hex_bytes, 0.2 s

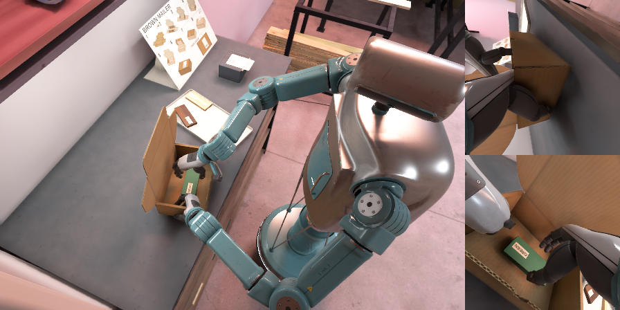R -102 906 512, 0 100 5, -99 0 10, 60, tips 15 9 124, 22 84 125, 4 84 126. L -138 934 386, -65 75 5, -9 -2 -100, 4, tips 15 -33 124, 22 -51 125, 5 -52 125. Base. Camera 957, 4 83 55, 100 -5 0

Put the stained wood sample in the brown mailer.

6D77C66687EF80472D620800800800800800800800800800800800800800800800FFF800800800800800800800800800800800800
